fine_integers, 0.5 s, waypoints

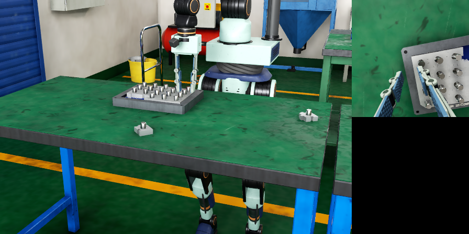R 404 -77 88, 1 -1 -100, 9 -100 1, 37. Base. Camera 1763 445 480, -87 -36 -33, -38 92 0
40433,-7686,8816,31331,1393,100,3706,0,0,0

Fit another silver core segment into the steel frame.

38343,11052,8831,30626,6936,58,3706,-4,7,1
